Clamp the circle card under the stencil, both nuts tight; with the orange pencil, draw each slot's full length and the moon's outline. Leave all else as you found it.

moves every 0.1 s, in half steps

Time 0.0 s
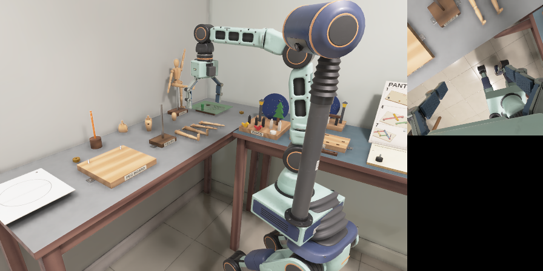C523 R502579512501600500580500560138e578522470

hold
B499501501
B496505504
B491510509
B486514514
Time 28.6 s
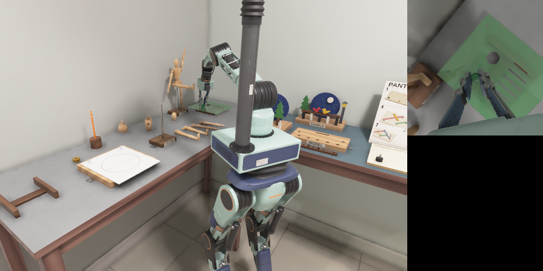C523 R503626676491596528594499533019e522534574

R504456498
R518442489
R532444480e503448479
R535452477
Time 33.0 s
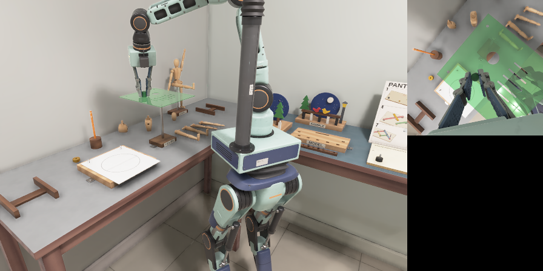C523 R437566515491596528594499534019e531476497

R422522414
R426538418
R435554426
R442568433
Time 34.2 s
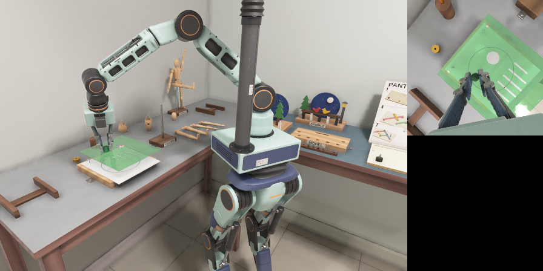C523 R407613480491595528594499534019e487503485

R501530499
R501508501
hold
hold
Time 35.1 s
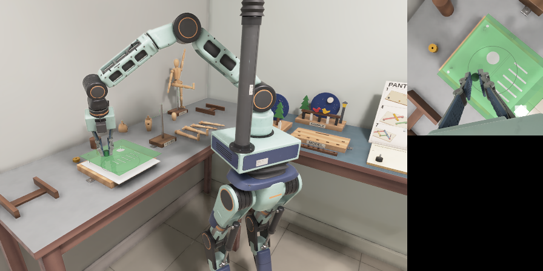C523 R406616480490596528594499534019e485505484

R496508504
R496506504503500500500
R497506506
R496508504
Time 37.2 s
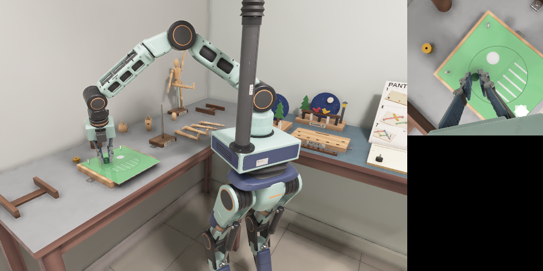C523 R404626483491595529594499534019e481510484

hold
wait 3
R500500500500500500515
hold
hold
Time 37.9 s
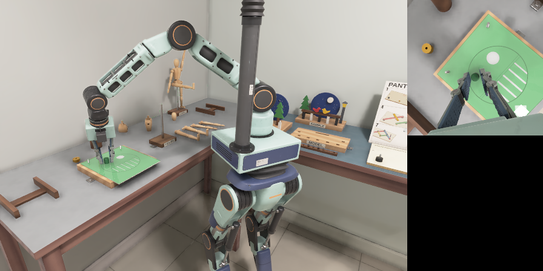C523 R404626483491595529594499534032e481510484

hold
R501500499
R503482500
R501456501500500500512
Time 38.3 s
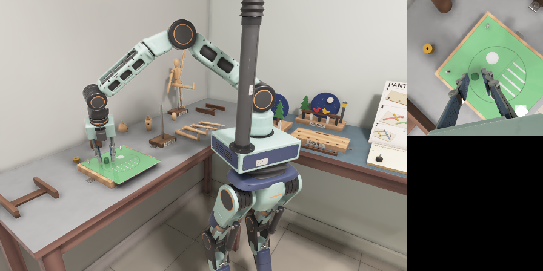C523 R404623482490595529594499534034e482510484

R515432516
R536418541499500499500
R555414562497498497500
R566422573496496496500
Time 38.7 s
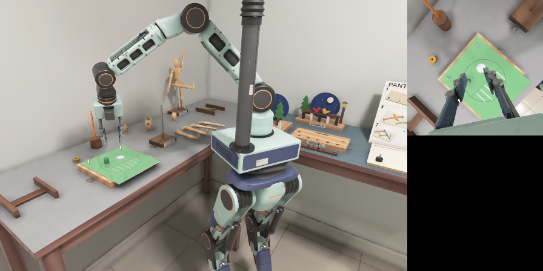C523 R413606492491596527594499535046e492498489

R571430577
R569432578497498497500
R571434579496498496500
R572434581496498496500
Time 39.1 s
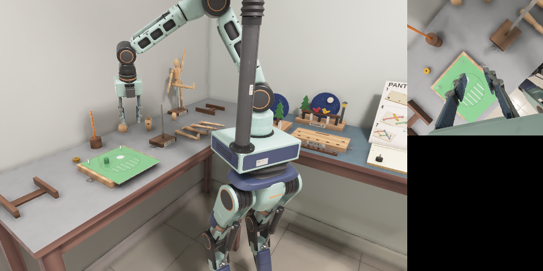C523 R428591509491597524593499537046e510484498

R572438581496496496500
R574444582
R577452585498496496500
R581460589497496494500
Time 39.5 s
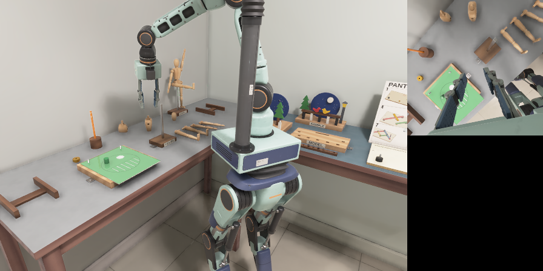C523 R445579527492597521591499541046e528477500

R580472590496498496500
R581480592496498496500
R584488594498496496500
R584498594498496496500
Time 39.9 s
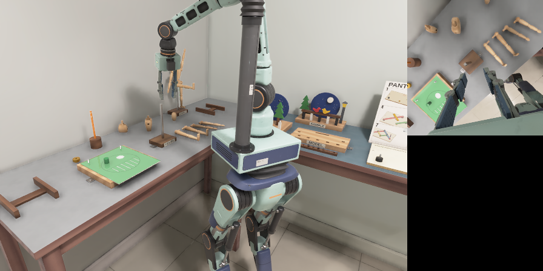C523 R463576547493598518590498543046e541474500

R581508592497496497500
R581514592497496497500
R583522590497498497500
R581528592497498497500
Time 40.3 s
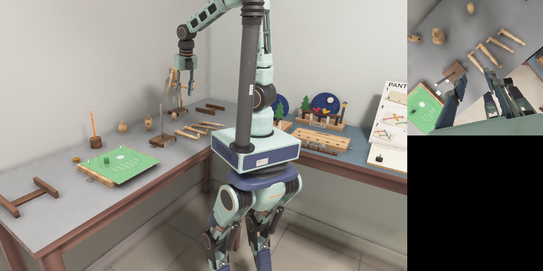C523 R481579567494599515589499545046e544474502

R580534590498496496500
R580536588498496496500
R581538589497496497500
R580538590497496497500
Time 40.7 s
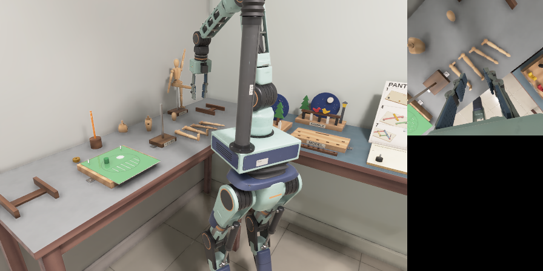C523 R498587586495599511588499548046e541475510

R578536589497498497500
R581536589498498496500
R580538588499496499500
R581538589499496499500
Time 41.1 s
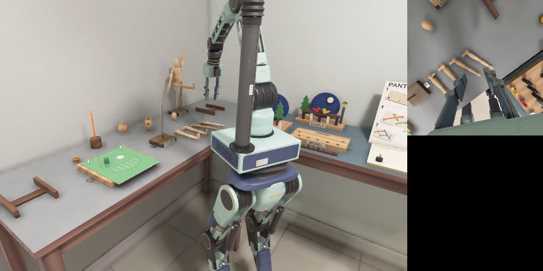C523 R516596606496600508587499550046e538480525

R580538590497496497500
R578536589
R578538589499498499500
R581538589497496497500
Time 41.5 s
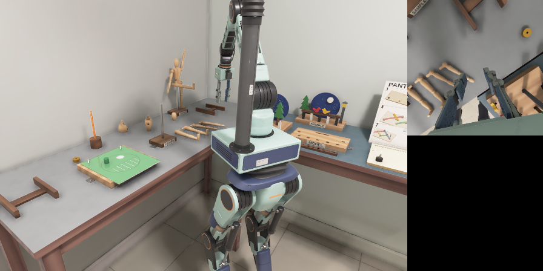C523 R533604625497600505585500552046e539489543

R580538590
R578536589500496497500
R581536589499496499500
R580538588497496497500
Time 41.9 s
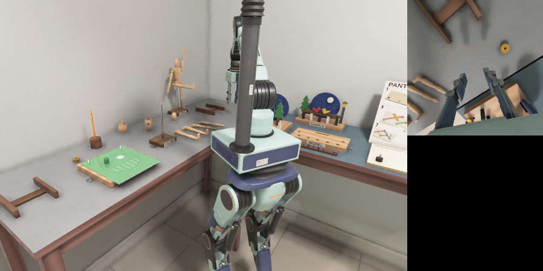C523 R551612644498600502584500554046e545503561

R578538586
R577536588500498497500
R565530574499498499500
R550524558499498499500
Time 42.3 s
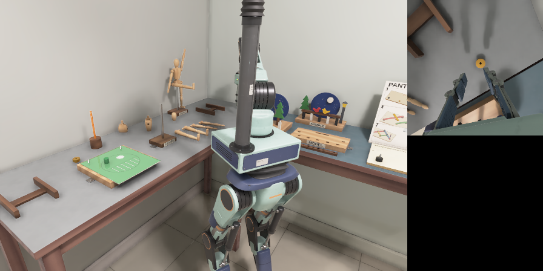C523 R566619661499600499583501556046e555525576

R527512533501498499500
R509502514
hold
hold
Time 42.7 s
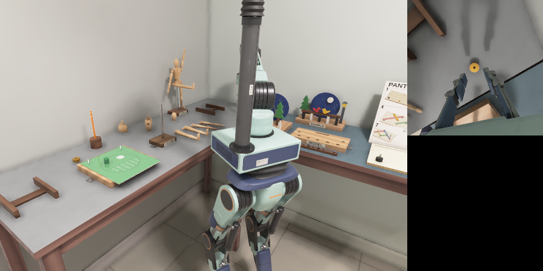C523 R568620664500600500583500556046e557532579

hold
hold
R497518503
R496538504
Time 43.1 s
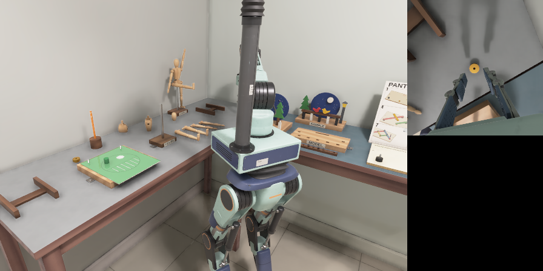C523 R568623664500600500583500556046e557533579

R495548506
R496546504
R497540503
R499534501
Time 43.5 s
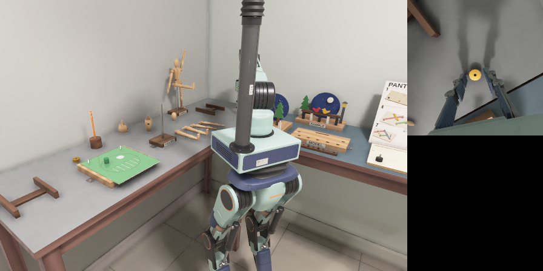C523 R567631665500600500583500556046e557538581

R500518500
R500506500
hold
R500500500500500500460
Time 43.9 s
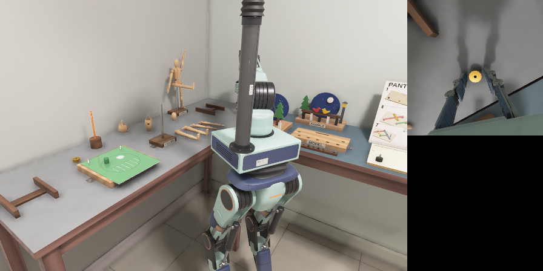C523 R567634665500600500583500556046e557539581

R500500500500500500460
R500500500500500500460
R500500500500500500463
hold
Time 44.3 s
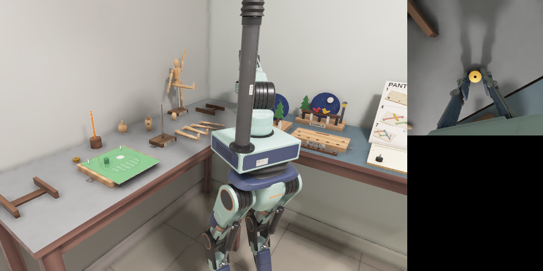C523 R567634665500600500583500556029e557539581

hold
hold
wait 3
R500472497500498500500
R495446490500494500500
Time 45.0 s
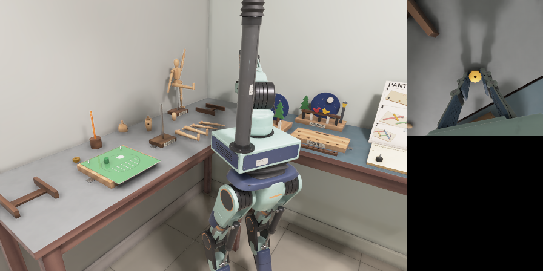C523 R567632665500600500582500557028e557538581

R479438464500478500500
R461448434500460500500
R446456409500446500500
R440464398499440499500
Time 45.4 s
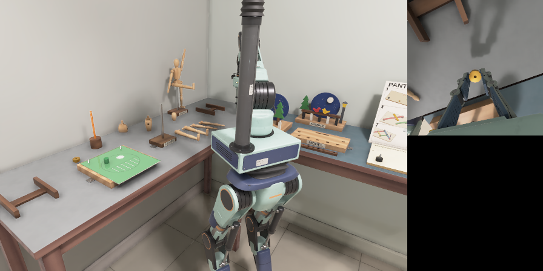C523 R560620652500600501564499577028e553516571

R438470393497438500500e476406429
R438472393497438500500
R438474393496438499500
R438476396496440499500
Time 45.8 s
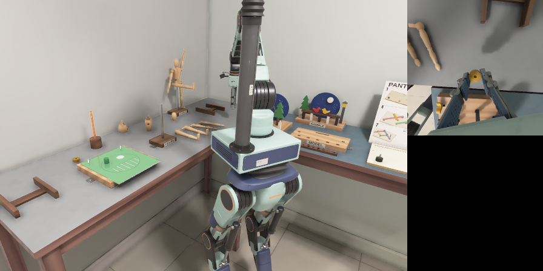C523 R546614630500600501523499597028e549496554

R432478396497440500500
R432480396497442500500
R430482397497444500500
R427486399497444500500
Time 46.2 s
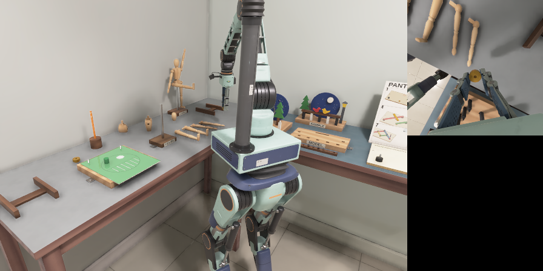C523 R531609607500600501479499598028e547485539

R424488402499446499500
R424492405497448500500
R426494409497450500500
R426496412499452501500
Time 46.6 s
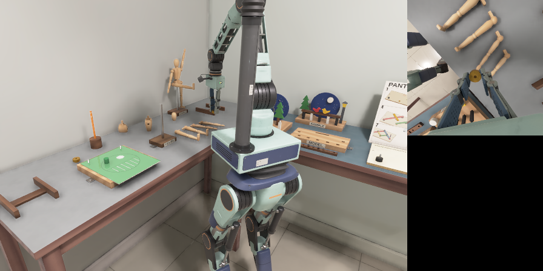C523 R517607589500600501446500584028e545480526

R423498412499452501500
R419500408497446500500
R416500408499442499500
R416502408500440500500
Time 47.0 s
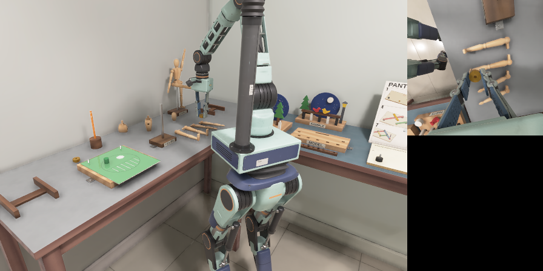C523 R498607567501600501415500552028e542477519

R420504412499438501500
R423504418499438501500
R431504428499444501500
R440504439499452501500
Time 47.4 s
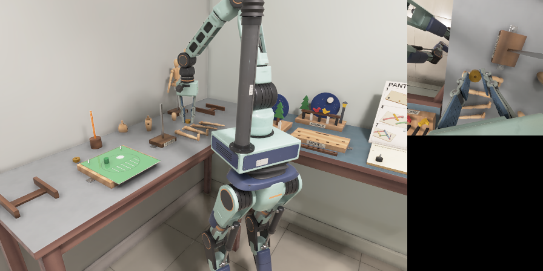C523 R482608549501600501401500510028e537478517

R435504440497448500500
R427506438497442500500
R413508435499432501500
R403508434501426501500
